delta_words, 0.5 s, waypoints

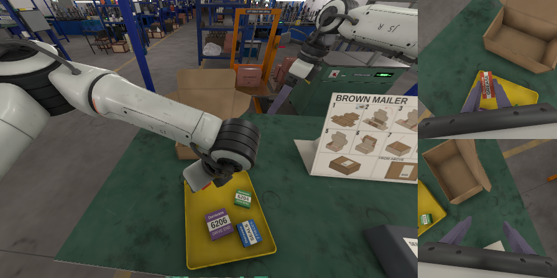R 256 288 459, -15 98 12, 61 0 80, 92. L -27 387 214, -25 92 31, 78 0 63, 32. Base. Head 0 46. Camera 484, 0 72 70, 100 0 0

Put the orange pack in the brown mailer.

R right 0 L left 17 up 32 away 108 cw 16 close 3 B500500500 E500500
